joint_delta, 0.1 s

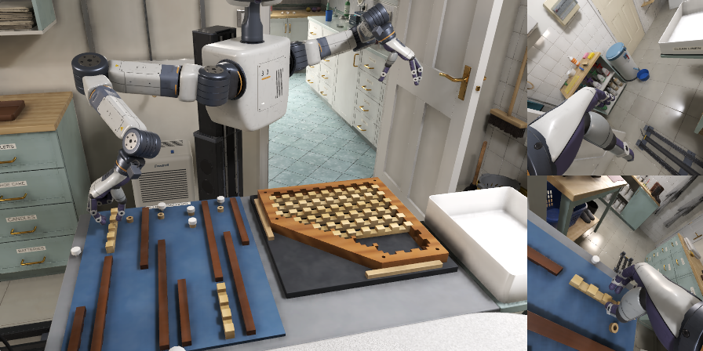R joints 80 142 -102 130 53 -91 124, 48 -621 57, 0 0 -100, -67 -75 0, 24, tips 15 27 124, 24 66 125, 6 66 125, -10 40 66, -21 39 60. L joints 105 71 -73 129 77 -100 70, 450 300 279, 1 0 -100, -96 -30 0, 96, tips 15 12 123, 21 -106 124, 4 -106 125, -13 -107 122, -28 -104 102. Torso joints 676. Base. Camera 921 -1163 700, -51 72 -48, 81 58 1

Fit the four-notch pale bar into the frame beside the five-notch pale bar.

R499497495500495498506501t499501500i500500500m500500500r500500500l500500500 L500501500500500500500500 B500500500
